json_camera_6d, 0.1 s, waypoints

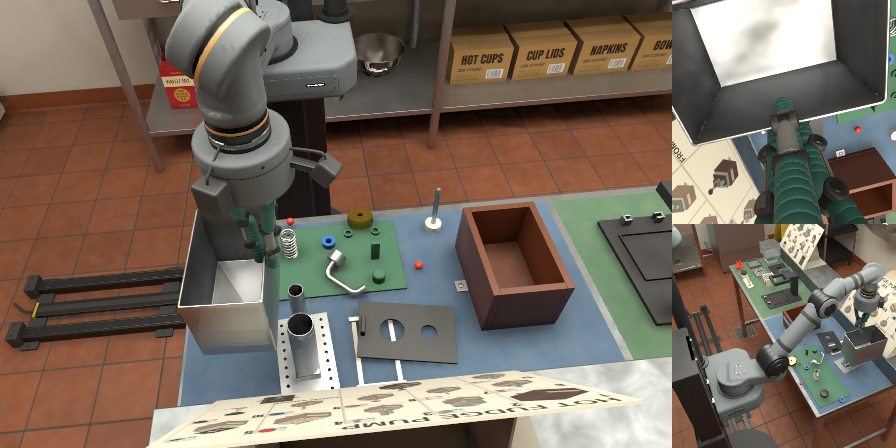R -89 38 666, 4 66 75, -54 -62 57, 8. Base. Camera 1571, -3 -66 -75
{"arm": {"position": [-0.089, 0.038, 0.666], "rotation": [-0.844, 0.428, -0.324, -0.535, -0.622, 0.572], "gripper": 0.008}, "base": [0.000, 0.000, 0.000]}

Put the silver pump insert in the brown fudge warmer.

{"arm": {"position": [-0.064, 0.022, 0.663], "rotation": [-0.838, 0.430, -0.336, -0.544, -0.617, 0.568], "gripper": 0.000}, "base": [0.000, 0.000, 0.000]}
